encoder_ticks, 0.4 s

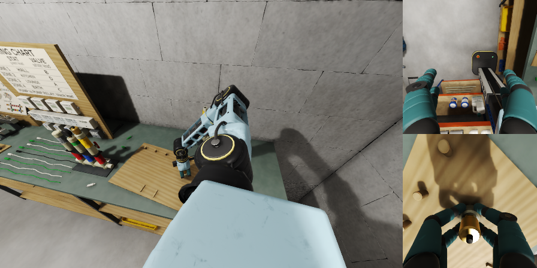R joints 69 91 -119 107 -109 43 80, 276 -454 28, 0 0 -100, -56 83 0, 12, tips 19 -14 130, 19 14 130, -19 13 131, -19 -13 131. L joints 132 78 -95 134 -57 109 -28, 292 259 446, 0 0 -100, 0 -100 0, 112, tips 19 66 131, 19 -66 131, -19 -66 131, -19 66 131. Torso joints 830. Base. Head -74 43. Camera 74 -81 716, 20 -71 -68, -96 -27 0
2835,3087,692,3268,810,2535,2960,12,19,-14,130,19,14,130,-19,13,131,-19,-13,131,3550,2932,970,3576,1399,3287,1728,112,19,66,131,19,-66,131,-19,-66,131,-19,66,131,830,0,0,2048,1201,2535

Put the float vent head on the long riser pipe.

2861,3167,748,3342,826,2622,2926,0,19,-9,128,19,5,126,-19,3,126,-19,-2,126,3550,2932,970,3576,1399,3287,1728,112,19,66,131,19,-66,131,-19,-66,131,-19,66,131,830,0,0,2048,1203,2535
